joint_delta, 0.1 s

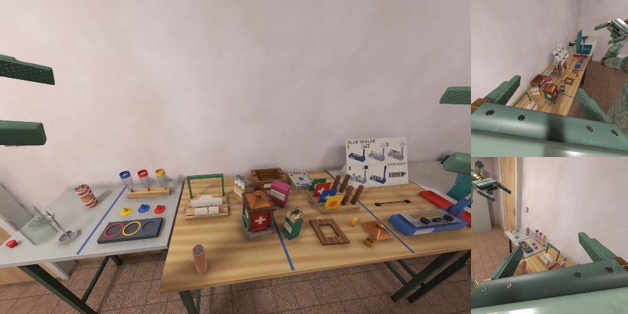R joints 32 54 67 143 -99 113 -38, 238 -317 599, 79 61 -7, 58 -70 41, 110. L joints 82 58 -22 127 -92 78 -32, 361 144 627, 40 -87 -29, -89 -29 -35, 110. Torso joints 396. Base. Head -14 30. Camera 134 -23 658, 84 -22 -50, -25 -97 0

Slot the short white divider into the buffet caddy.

R501501495501499496503500 L498500500496501500495500 B504504486
